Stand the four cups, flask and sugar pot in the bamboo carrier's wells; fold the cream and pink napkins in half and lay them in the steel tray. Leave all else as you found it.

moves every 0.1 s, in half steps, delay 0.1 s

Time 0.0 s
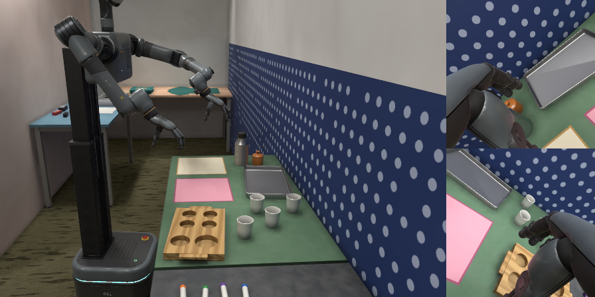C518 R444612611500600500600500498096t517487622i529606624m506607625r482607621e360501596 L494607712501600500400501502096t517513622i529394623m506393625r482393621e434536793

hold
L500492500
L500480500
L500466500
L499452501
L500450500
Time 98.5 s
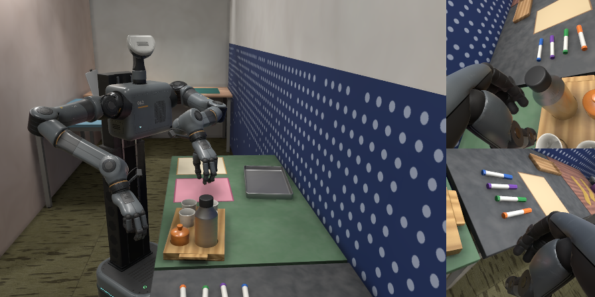C518 R434651504500600500565500424031t517523623i526571625m506571624r487540567e341577560 L485625555500600500438500578032t517478624i526429625m506429625r487460567e493587660

B434498536
B433498538
B432497538
B434498537
B437498535
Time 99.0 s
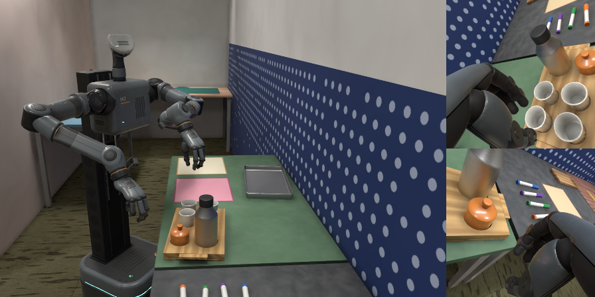C518 R428651532500600500576500434031t517523623i526571625m506571624r487540567e329577574 L471624589500600500427500569032t517478624i526429625m506429625r487460567e465587694

B442498532
B447498530
B454499525
R501502499 B463499520
B472499516
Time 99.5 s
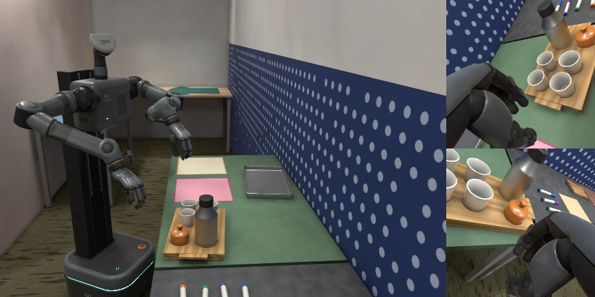C518 R420651553500600500582500443031t517523623i526571625m506571624r487540567e316577584 L456624615500600500420500560032t517478624i526429625m506429625r487460567e437587719

R501504496 L503504497 B481499511
B491499504
L503502497 B498499507
B501499522
R504502501 L504502501 B500499542
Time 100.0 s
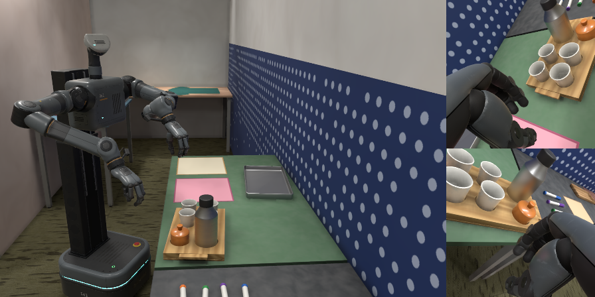C518 R419651558500600500584500446031t517523623i526571625m506571624r487540567e313577586 L453624621500600500418500557032t517478624i526429625m506429625r487460567e428587726

R506498506 L504500507 B500499557
B500500559
B500500551
B500500535
B500500514
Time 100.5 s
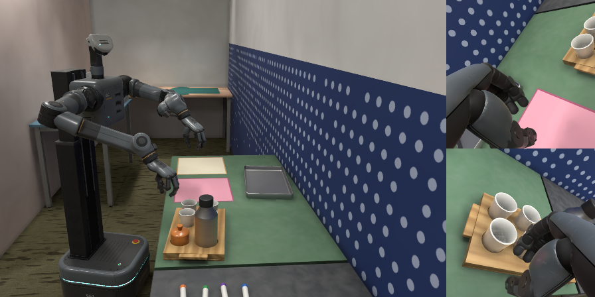C518 R449651580500600500593500464031t517523623i526571625m506571624r487540567e337577586 L470624649500600500408500540032t517478624i526429625m506429625r487460567e425587745

R494500494 L496498493
hold
hold
hold
hold
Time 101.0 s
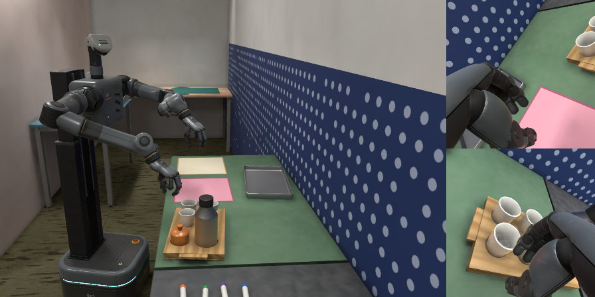C518 R450651580500600500593500464031t517523623i526571625m506571624r487540567e340577586 L470624649500600500408500540032t517478624i526429625m506429625r487460567e424587747

hold
hold
R499502516500498500500 L495504514500498500500
R499502535500496500500 L494510533500496500500
R500504561500494500500 L491518555500494500500
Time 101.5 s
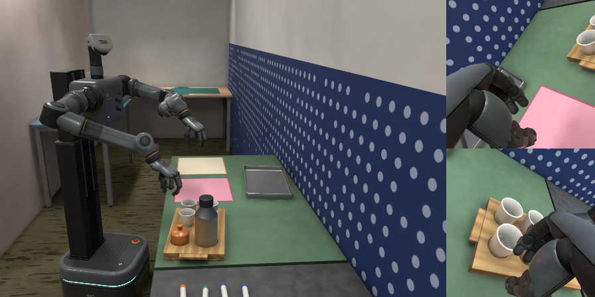C518 R450652582500600500594500465031t517523623i526571625m506571624r487540567e340577586 L469625651500600500408500539032t517478624i526429625m506429625r487460567e425587748

R500506581500492500500 L484524574500492500500
R500510595500490500500 L480530587500490500500
R501510603500490500500 L479532594500488500500e497526589
R499510608500490500500 L478532598500488500500e492524589
R499510608500490500500 L478534598501488501500e486520589
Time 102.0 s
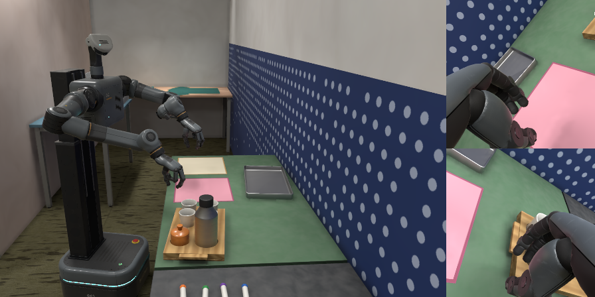C518 R450654606500600500596500473031t517523623i526571625m506571624r487540567e341583587 L465632673501600499405501530032t517478624i526429625m506429625r487460567e425594768

R499512608500488500500 L478534598501488501500
R499512608500488500500 L478534598501488501500
R499510608500488500500 L478534598501488501500
R499510608500488500500 L478534598500488500500
R499512608500490500500e543550525 L478534598500488500500e458502584
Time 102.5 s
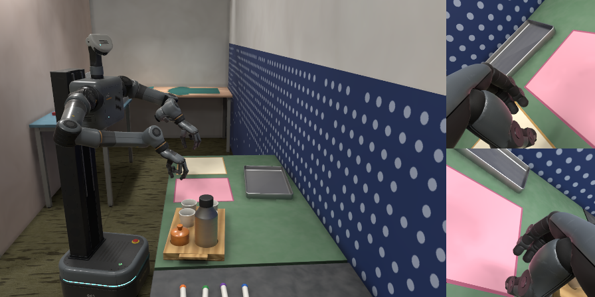C518 R450657636500600500599500484031t517523623i526571625m506571624r487540567e348596590 L459642700501600500402501519032t517478624i526429625m506429625r487460567e419600792

R499512608500490500500e547548529 L479534599501488501500
R501512609500488500500e547550534 L479534599501488501500
R501512609501488499500e549550542 L479534597501488501500
R499510608500488500500 L479532597500486500500
R498510606500488500500 L478534598500488500500
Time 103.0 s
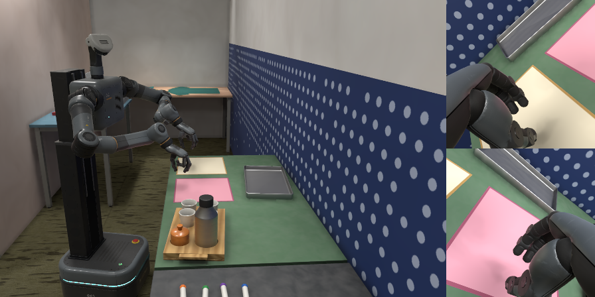C518 R450660665501600500600499494031t517523623i526571625m506571624r487540567e361610599 L454651727501600500400501508032t517478624i526429625m506429625r487460567e405599815

R499510608500488500500 L478534598500488500500
R499512608500490500500 L478534598500488500500e435460556
R499510605501490499500 L478534595501488501500e439454549
R498510600501490499500 L479534594501488501500e441454541
R499514585500490500500 L482532580500490500500e450464529
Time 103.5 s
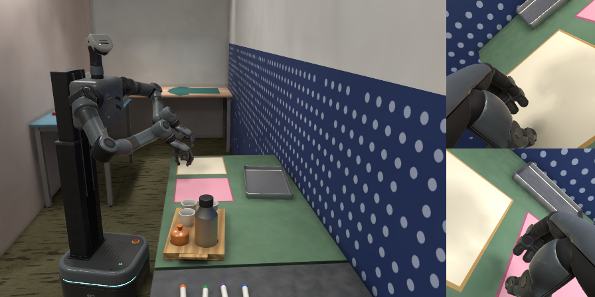C518 R450663694501600500600499504031t517523623i526571625m506571624r487540567e375621615 L448660753501600500400501496032t517478624i526429625m506429625r487460567e387591832

R500516564500492500500 L486532561501492499500e465474519
R499524535 L491534536
R500530514 L497532514500498500500
R500522503 L500520503
hold
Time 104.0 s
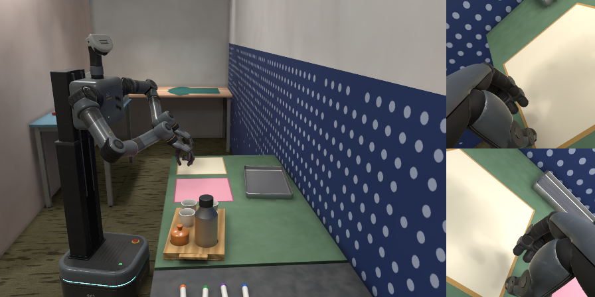C518 R450669706501600499600499508031t517523623i526571625m506571624r487540567e381625625 L445669765501600500400501491032t517478624i526429625m506429625r487460567e379586837

hold
hold
R500502500 L500502500
R500512503 L500514503
R500526506 L502528507
R499538507 L502540510
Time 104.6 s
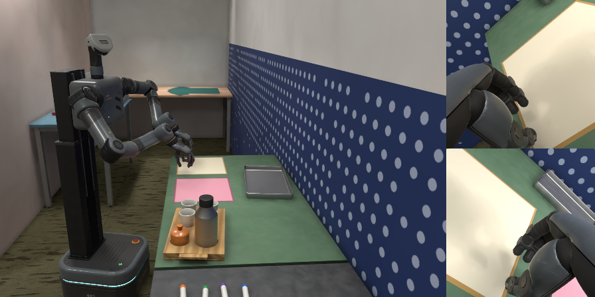C518 R450671706501600500600499508031t517523623i526571625m506571624r487540567e380626625 L445671765501600500400501491032t517478624i526429625m506429625r487460567e379587836

R499544507 L500544508
R499538504 L500538506
R499524501 L501524501
R500514500 L500506500
R500508497 L497498500
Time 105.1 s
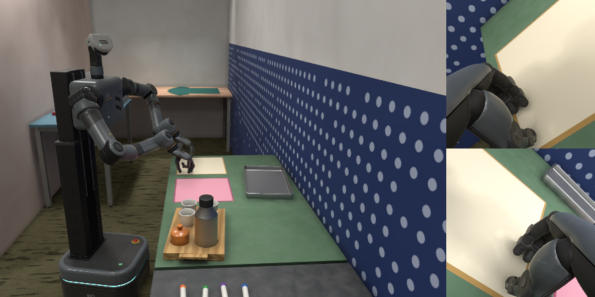C518 R450680708501600500600499508031t516523623i526571625m506571624r487540567e378628628 L446679767502600500400502491032t517478624i526429625m506429625r487460567e379593835

R500508497 L500500500i500500499
L503502500
Rt501499501i500501500 L501504499
R499506499 L501504499
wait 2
R496506499 L497504500
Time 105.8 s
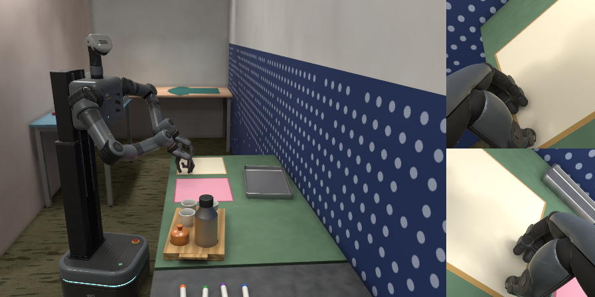C518 R450680708501600500600499508031t517523624i526571625m506571624r487540567e378629628 L445679767501600500400501491032t516478624i526429624m506429625r487460567e379593835

R489506497 L490504499
R477506498 L477504498t501500500
R467506496t500495501 L467504496
R457506495t500493501 L459504497t501503501
R453506494t499491501i500499500 L453502497
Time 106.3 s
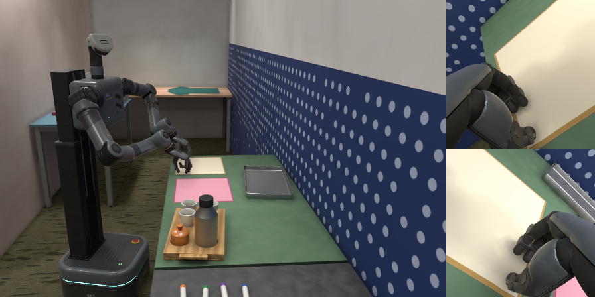C518 R446680707502600500600498508027t518527623i526572625m506571624r487540567e376629626 L441680766502600500400502491030t517475623i526429624m506428625r487460567e377593836

R452506495t499490501 L453502497t500504501
R455506495t499489501 L456502497
R460506495t499490501e483500483 L463504498t500505500
R469506495t499490501 L469502498t499505500
R482506496 L482502499
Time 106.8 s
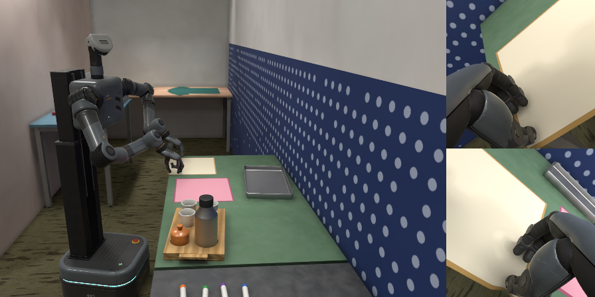C518 R435680706502600500600498508032t517522623i526571625m506571624r487540567e370631623 L430680765502600500400502491031t518477624i526429624m506429625r487460567e373592838

Rt500500501 Lt499501500
Rt501505500m500499500 Lt500498500
R496506499t501513498i499493499m500496499r500500498
Rt501519496i499489498m500492498r500500497
Rr500500497
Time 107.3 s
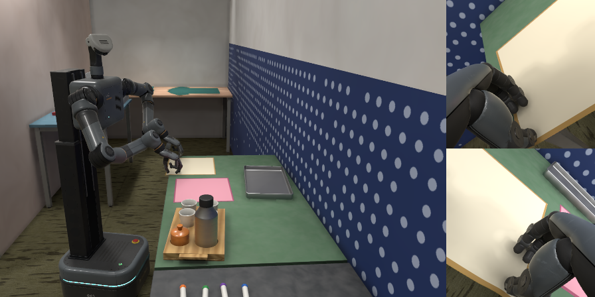C518 R434680706502600500600498508029t517525623i526574625m506568624r487540566e369631622 L429680765502600500400502491033t517478624i526429624m506428625r487460567e372592838

Rt500505499i499492499r500500497
Rt500498501i500496500m500499501r500500497 Lm500502500
Rt500495501i500497500r500500497
R494502497501498496500t500495501m500501501r500500497 L496500499500500494500
R487496496501498482500r500501499 L489494500502500480500m500502499
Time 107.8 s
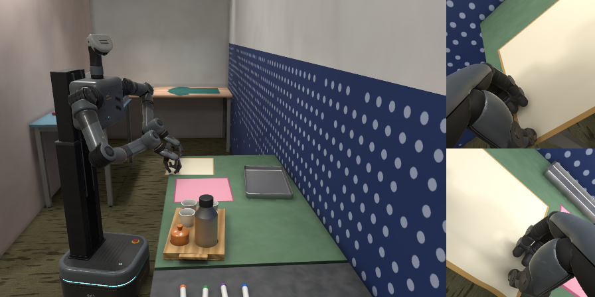C518 R433680706503600500600497508017t517532622i525567624m506563624r487540561e369631622 L429680765502600500400502491033t517478624i526429624m506429625r487460567e372592838

R477494495502500469500r500501501 L482490499504500467500
R470498496504500465500t499491502i501506501m500507501r500499506 L474496498504500465500m500499500e479524499
R469506498504500465500t499492501r500500506 L474506498504500465500
R482508499502500474500r500500505 L486508497501500476500
Rt500498500i500501500m500502500r500500502
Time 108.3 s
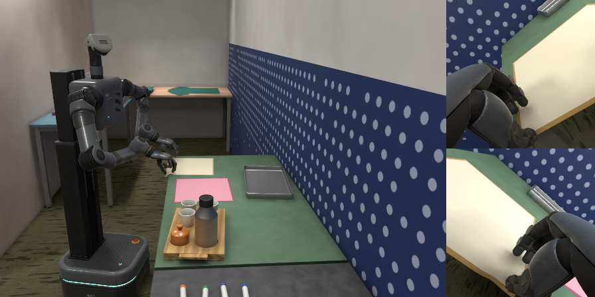C518 R428679706530595503595470508030t517523624i526571625m506570625r487540565e360633618 L424679765530595503405530492032t517478624i526429624m506429624r487460567e367597838

hold
L500500500
hold
R494500500501500493500 L494502500501500493500
R487504499501500482500 L490508499503500483500
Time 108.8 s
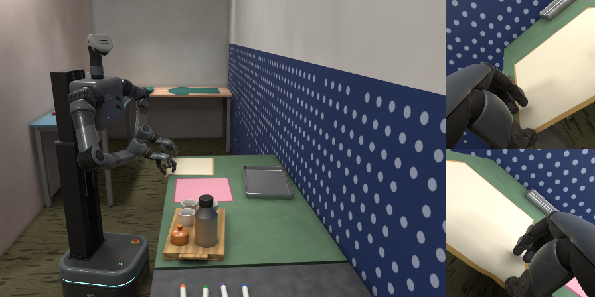C518 R428680705533594503594467508032t517522624i526571625m506571625r487540567e358633618 L424679765532595503406532492033t517478624i526429624m506429624r487460567e366598838

R484510499501502473500 L487512499504500473500
R487514499502502469500 L489514500502500466500
R492516500504500465500 L493516499502500463500
R497514500505498463500 L496514499504500465500
R499512501504498465500e504506510 L499512499504500465500
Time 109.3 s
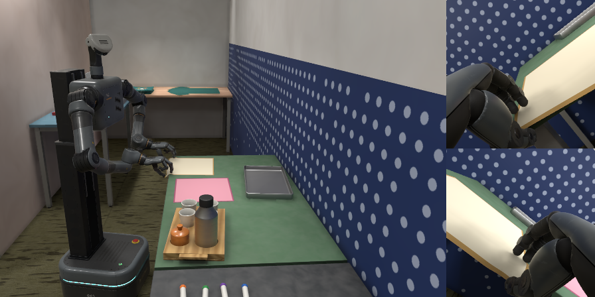C518 R426682705558582504581442507032t517522624i526571625m506571625r487540567e353635618 L422682765558581505419558493033t517478624i526429624m506429624r487460567e362608835

R500510500504500465500e510508515 L500510500504500465500
R504510501504500465500e510510521 L503510500504500465500
R510510501504500465500t500501500i500498500m500499500e513512527 L504510501504500465500t500499500i500499500
R510506501501500473500t500502500 L504506501502500474500t500496500i500503500m500504500
R508500500500500489500t501506499i500496499m500497499r500500499 L503500500500500489500t500496500
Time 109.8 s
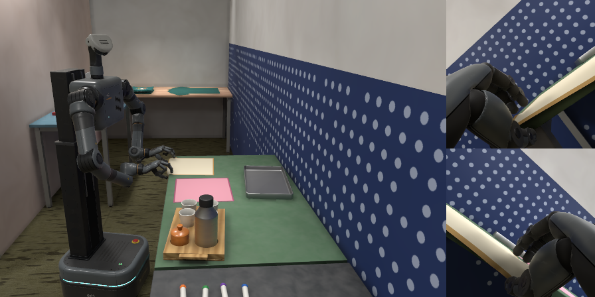C518 R428684706581558507558419505031t517523624i526570625m506570625r487540567e355638623 L424684765581558507442582496032t517477624i526428624m506429625r487460567e361619828

R506494500t500503500i500496500m500497500r500500501 L501496499t500495500i500503500m500505500
R501494499t500504500i500496500m500495500r500500501 L500496500t500496500i500503500m500504500
R499494499i500496500m500496500 L497496500t500496500i500503500m500505500
R496494499t500505500i500496500m500495500 L497494500t500501500i500503501m500504500
R496494499t500505500i500495500m500495500r500500499 L497494500i500503501m500505500
